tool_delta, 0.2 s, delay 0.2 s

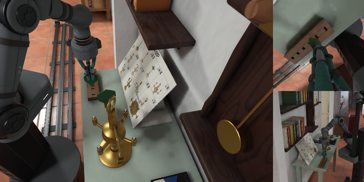R -189 612 624, 0 100 1, 23 1 -97, 6. Base. Camera 726, 4 75 66, 100 -5 0

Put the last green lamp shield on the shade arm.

R499505491500500500494
